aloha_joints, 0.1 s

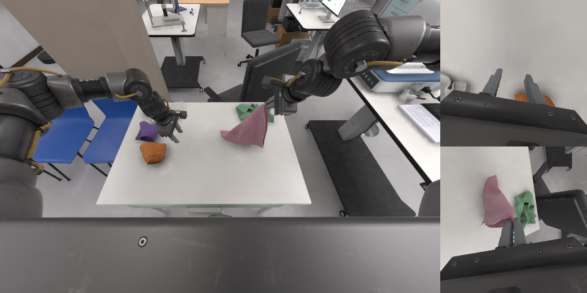R joints 107 38 -99 127 -70 -19 84, 537 -179 1067, 51 21 -83, 85 1 52, 4. L joints 86 34 -103 98 -65 -3 52, 536 199 879, 6 -19 -98, -98 19 -10, 47. Torso joints 761. Base. Camera 120 0 1443, 53 0 -85, 0 -100 0
[1.506, 0.589, -1.789, 1.710, -1.130, -0.059, 0.906, 0.43, 1.871, 0.668, -1.728, 2.221, -1.213, -0.330, 1.464, 0.04, 0.761, 0.000, 0.000, 0.000]

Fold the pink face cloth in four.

[1.506, 0.589, -1.789, 1.710, -1.130, -0.059, 0.906, 0.43, 1.871, 0.668, -1.728, 2.223, -1.213, -0.333, 1.466, 0.00, 0.761, 0.000, 0.000, 0.000]
